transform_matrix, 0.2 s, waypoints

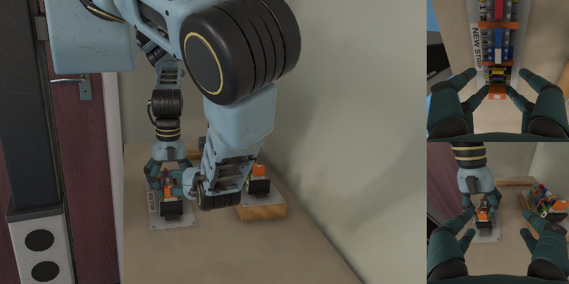R 227 -136 143, 14 90 -41, 99 -15 0, 81, tips 19 -49 131, 19 49 131, -19 49 131, -19 -50 131. L 195 -22 70, 0 -3 -100, 99 -14 0, 68, tips 18 42 131, 19 -42 131, -19 -22 133, -19 20 133. Base. Camera -5 -832 542, 34 86 -39, 94 -35 3
right matrix: 0.063 0.989 0.135 0.227 0.405 -0.149 0.902 -0.136 0.912 -0.003 -0.410 0.143; gripper: 0.081; thumb: 0.019 -0.049 0.131; index: 0.019 0.049 0.131; middle: -0.019 0.049 0.131; ring: -0.019 -0.050 0.131
left matrix: 0.139 0.990 0.000 0.195 0.990 -0.139 -0.026 -0.022 -0.026 0.004 -1.000 0.070; gripper: 0.068; thumb: 0.018 0.042 0.131; index: 0.019 -0.042 0.131; middle: -0.019 -0.022 0.133; ring: -0.019 0.020 0.133
base: 0.000 0.000 0.000

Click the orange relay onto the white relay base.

right matrix: 0.063 0.989 0.135 0.227 0.403 -0.149 0.903 -0.136 0.913 -0.003 -0.408 0.143; thumb: 0.019 -0.048 0.131; ring: -0.019 -0.049 0.132
left matrix: 0.139 0.990 0.001 0.194 0.990 -0.139 -0.026 -0.022 -0.025 0.005 -1.000 0.069; gripper: 0.069; index: 0.019 -0.043 0.131; middle: -0.019 -0.023 0.133; ring: -0.019 0.019 0.133
